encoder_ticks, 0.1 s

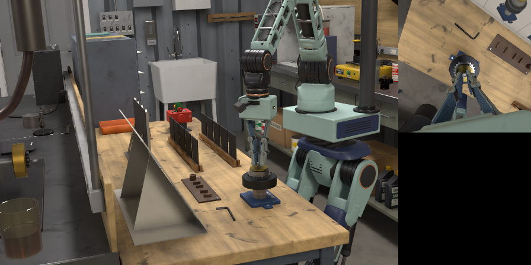R joints -34 27 -7 107 4 46 -8, 444 221 971, 0 0 -100, 53 -85 0, 12. Torso joints 392. Base. Camera 1286 1398 1419, -47 -85 -24, -87 49 -5
1665,2359,1970,3267,2097,2568,1960,12,392,0,0,2048

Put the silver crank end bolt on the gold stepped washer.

1614,2365,1907,3267,2137,2569,2212,0,392,0,0,2048
